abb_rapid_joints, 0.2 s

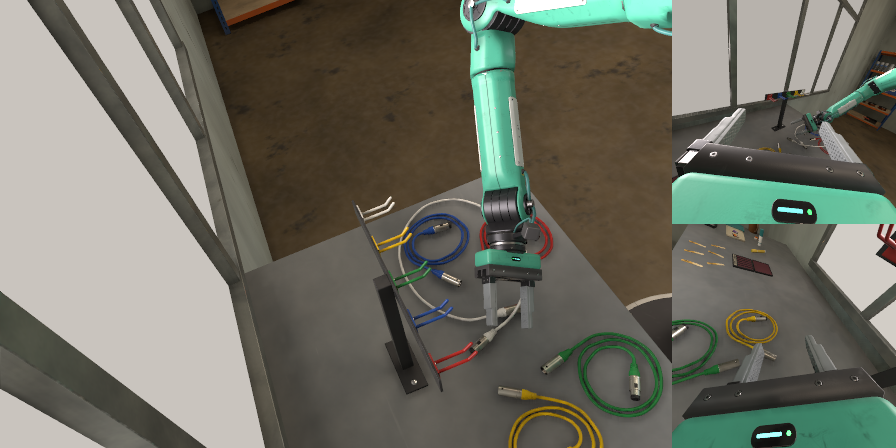R joints -41 64 -9 112 -113 -12 -55, 402 -401 978, 83 37 -41, 55 -67 51, 62. L joints 17 22 -18 122 -87 63 -41, 482 29 1287, 11 -99 -8, -99 -11 3, 110. Torso joints 880. Camera 862 -234 1882, -44 -49 -76, -53 82 -22
T_ROB_R: MoveAbsJ [-41.5,63.6,-9.0,111.8,-112.7,-12.2,-55.2], vmax, fine, tool0;
T_ROB_R: g_MoveTo 61.7;
T_ROB_L: MoveAbsJ [17.5,22.1,-17.6,121.7,-87.4,63.2,-41.5], vmax, fine, tool0;
T_ROB_L: g_MoveTo 110.0;
Set_torso [880.2];

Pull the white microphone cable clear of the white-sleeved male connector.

T_ROB_R: MoveAbsJ [-44.8,79.1,-14.3,111.5,-110.8,-15.2,-38.6], vmax, fine, tool0;
T_ROB_R: g_MoveTo 32.7;
T_ROB_L: MoveAbsJ [17.6,22.2,-17.5,121.7,-87.3,63.2,-41.4], vmax, fine, tool0;
